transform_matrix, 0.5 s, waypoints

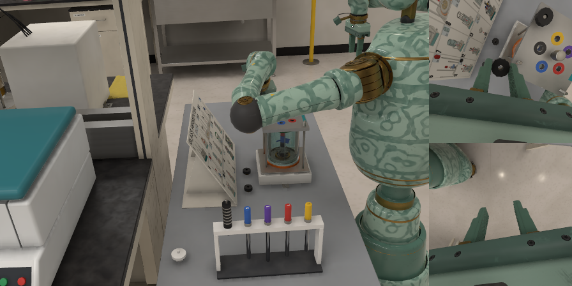R 389 -368 342, 0 0 -100, 87 -49 0, 44. L 427 224 289, 29 -18 -94, -55 -83 -1, 29. Base. Camera -481 1296 982, 63 -60 -50, -72 -70 -6
right matrix: 0.491 0.871 0.000 0.389 0.871 -0.491 -0.004 -0.368 -0.003 0.002 -1.000 0.342; gripper: 0.044
left matrix: 0.781 -0.553 0.291 0.427 -0.524 -0.833 -0.177 0.224 0.341 -0.014 -0.940 0.289; gripper: 0.029
base: 0.000 0.000 0.000

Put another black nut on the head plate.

right matrix: 0.491 0.871 0.001 0.389 0.871 -0.491 -0.003 -0.368 -0.002 0.002 -1.000 0.342
left matrix: 0.757 -0.589 0.282 0.418 -0.556 -0.808 -0.197 0.178 0.344 -0.008 -0.939 0.276; gripper: 0.000
